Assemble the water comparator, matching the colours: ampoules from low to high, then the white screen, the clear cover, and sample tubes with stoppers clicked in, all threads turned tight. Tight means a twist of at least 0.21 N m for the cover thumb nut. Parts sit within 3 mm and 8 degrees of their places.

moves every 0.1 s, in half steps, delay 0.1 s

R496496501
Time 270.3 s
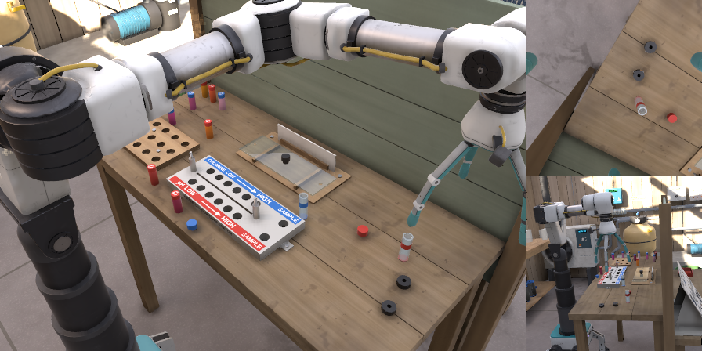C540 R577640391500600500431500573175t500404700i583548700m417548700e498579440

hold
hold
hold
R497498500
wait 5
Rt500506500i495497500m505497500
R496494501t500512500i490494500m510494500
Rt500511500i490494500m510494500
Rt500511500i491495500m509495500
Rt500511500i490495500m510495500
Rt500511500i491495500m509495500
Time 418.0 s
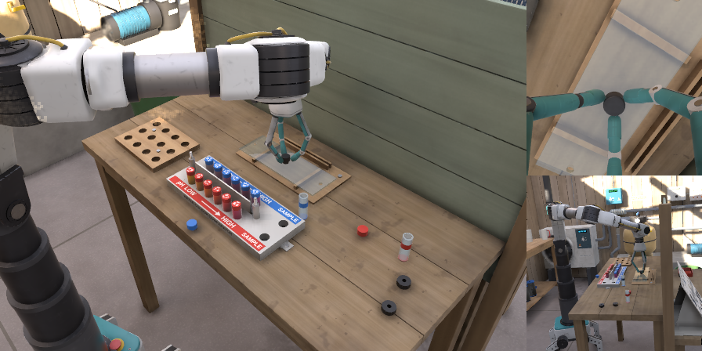C540 R508694501500600500574500567020t500483698i514508698m486508698e499587419

Rt500507498i490494497m510494497
Rt500519492i475485488m526486488
Rt500521491i473484486m527485487
Ri472484486m527485487
Rt500521492i471484486m528484487
Ri471483485m529484485
Rt500522491i470482485m530483485
Rt500523491i469482484m531483485
Rm531483484
Ri467481483m532482484
R497492500t500525490i466480482m533482483
R496474498i466480481m534481482
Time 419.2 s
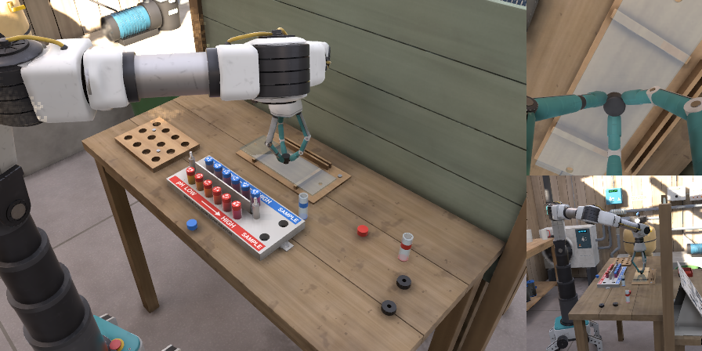C540 R508694501500600500574500567017t500485698i513508699m487507698e499587419

R493450498t500526489i465480481m535481482e502480486
R481416489i464479480m536481481e503466472
R466394476t500527488i463478479m536480480e504462456
R440396458t500528488i461477478m538479479e502466438
R416418441e502478428
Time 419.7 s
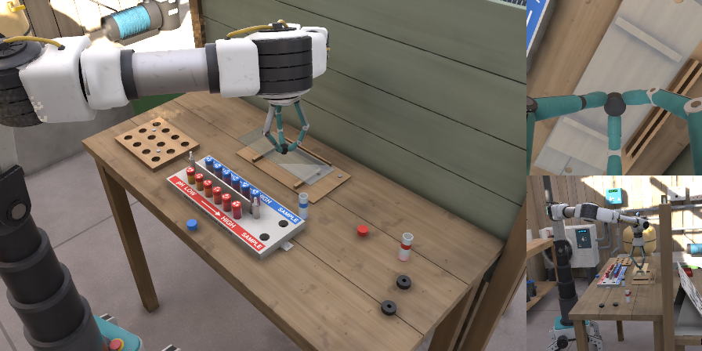C540 R505680499501600500574499567016t500486697i513508699m487508698e499581412

R395452427498498501500e499486424
R386476422
R382490420
R384496420501500502500
R390498424
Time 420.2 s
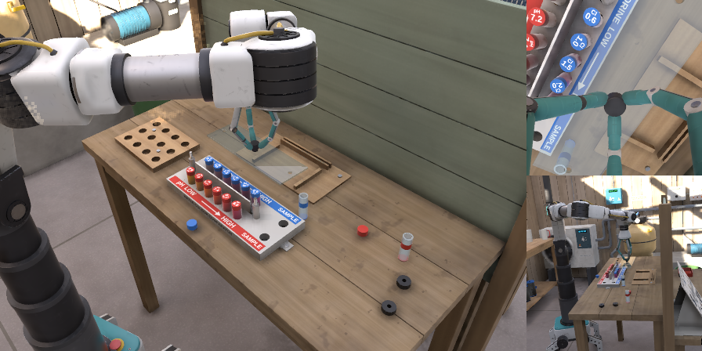C540 R483673484501600500574499567016t500486697i513508699m487508698e499579398

R400502431i461477477m539479478
R428512450
R458520472
R481518489
hold
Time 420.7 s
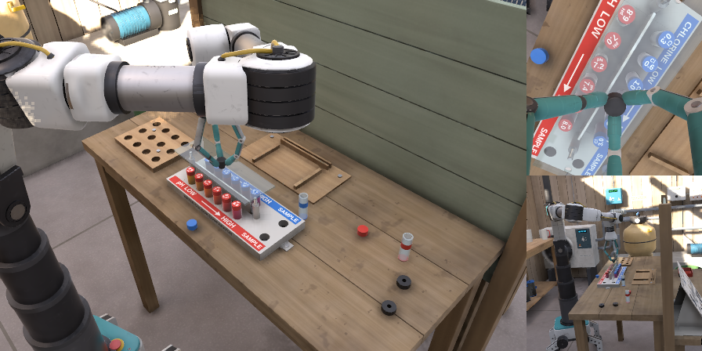C540 R467675473500600501574499567016t500486697i513508699m487508698e498581392

hold
hold
Rt500527489m539480478
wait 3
R497498500502498499500
hold
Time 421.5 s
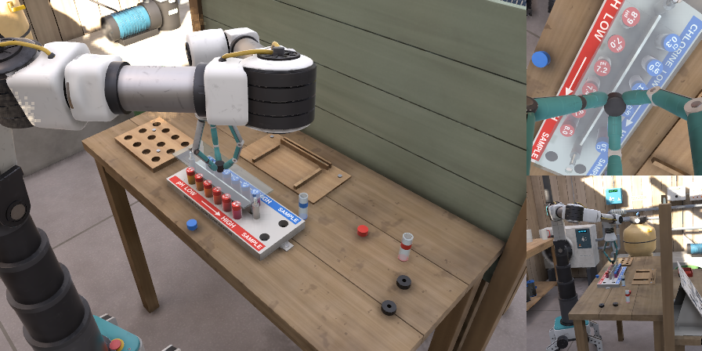C540 R466676473500600501574500567016t500486697i513508699m488508698e498582392

R496498498502498496500
hold
R496498498502498496500
R497498500503498498500
R497500500
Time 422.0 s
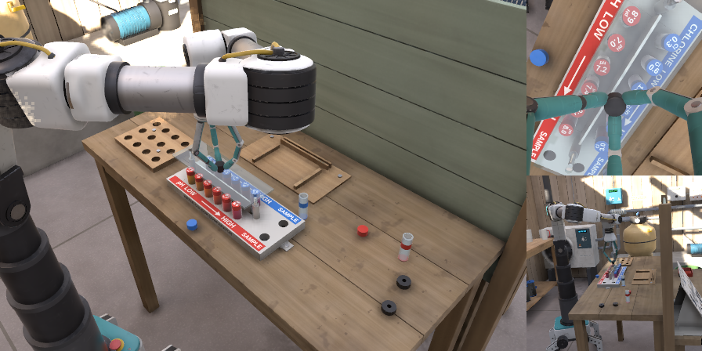C540 R467676473502600502573497568016t500486697i513508699m488508698e498582392

R497504500
R496508498
R497510500
R497512500
R497512500t500526490m540481478
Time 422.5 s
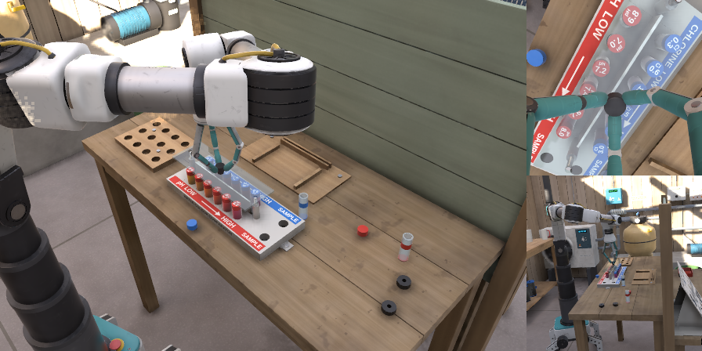C540 R467678473502600503573496569016t500486697i513508699m488508698e498582392

R496512498
R496510498
R496510498
R497510500e500500500
R497510500e500496500
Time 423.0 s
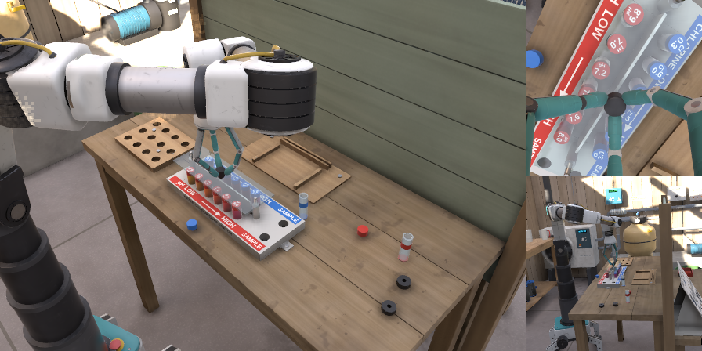C540 R467681473502600503573496569016t500486697i513508699m488508698e498583393

R497506500
hold
R497496500
hold
hold
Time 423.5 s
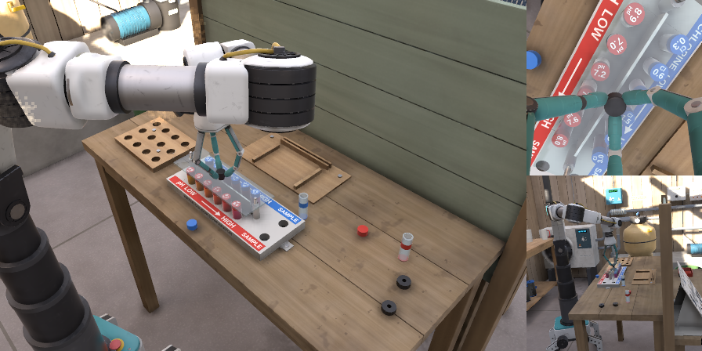C540 R467682473502600503573496569016t500486697i513508699m488508698e498582393

Ri460477476
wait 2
Rt500517494i473484486m527487487
Rt500504499i493496498m507497498
R499494498t500499500i501500500m499500500
R499490498t500499500i501500500m499501500
R499474498t500499500i501501500m499501500
R501456494502502499500t500501500i499500500m501500500
R527454476502510499500t500496500i503502500m497502500
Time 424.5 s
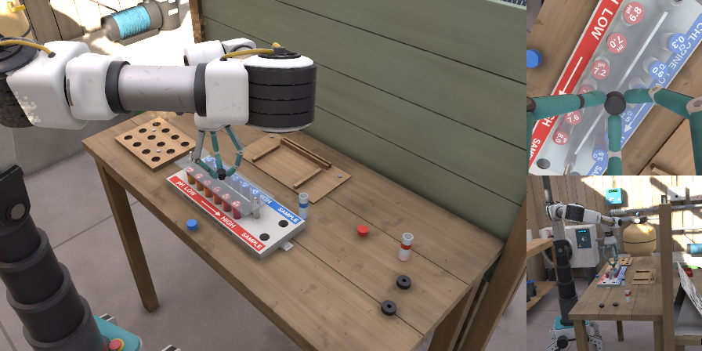C540 R467681473502600503573496569022t500483698i516510699m485509699e498582393

R557466453500522500500t500490501i508504500m491504501
R588482434498530501500t500490501i508504500
R601492424498536501500t500494501m494503500
R607496419500538500500i502501500
R607496419500538500500m499501500
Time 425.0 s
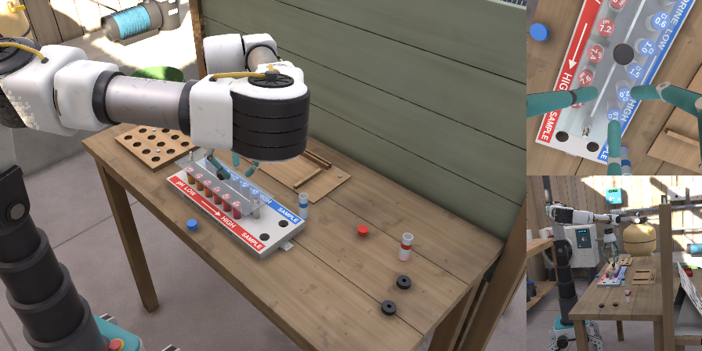C540 R480675463502600503582496557041t500473699i523514699m477513699e494583376

R607496419500538500500t500499500i501500500
R607496419500538500500e459518428
R608498418498538501500e462520435
R608498418498538501500
R607498419500538500500
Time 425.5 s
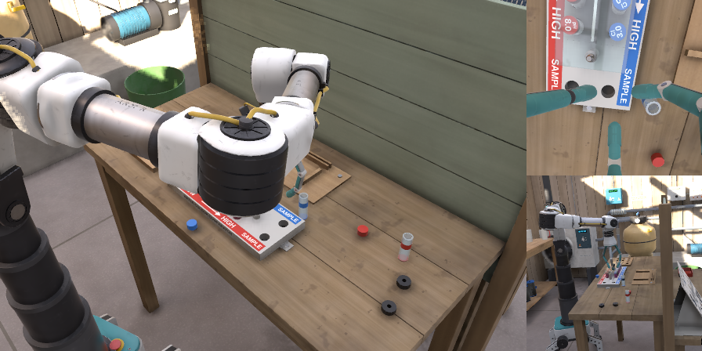C540 R503675446502600503595497531043t500472699i524514699m476514699e486587358

R607498419500538500500
R607496419499538498500
R607496419497538500500e490506487
R608496421497538500500e498504497
R608498421498538501500e504504505
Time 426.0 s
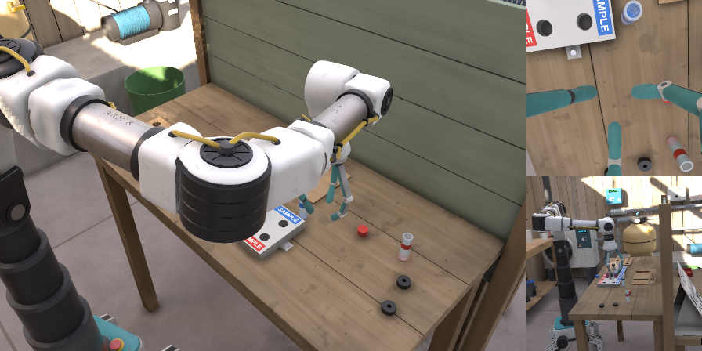C540 R529675427501600501600499501043t500472699i524514699m476514699e481589351

R608498421500538500500e510498513
R604498422499540498500e511500517
R590500433499542498500
R575510444497542500500
R569534449497534500500
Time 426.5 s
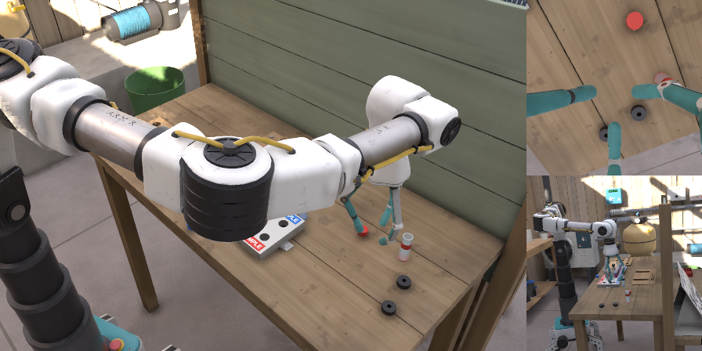C540 R551675411500600501596500472043t500472699i524514699m476514699e483589354

R567556450497522500500
R557578456499510498500
R541586468
R521576481
R505554491
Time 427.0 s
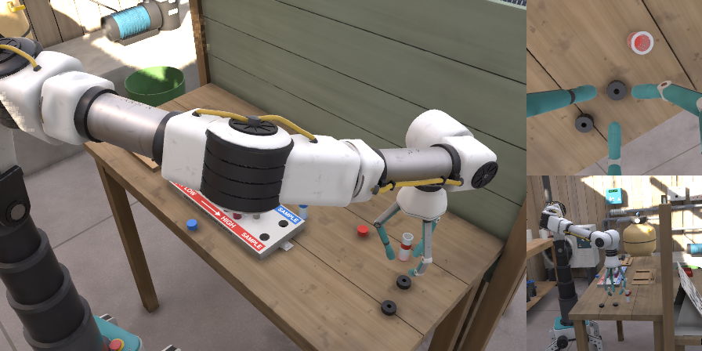C540 R563688402499600500591501459043t500472699i524514699m476514699e488587362

R498528497
hold
hold
hold
R486506501
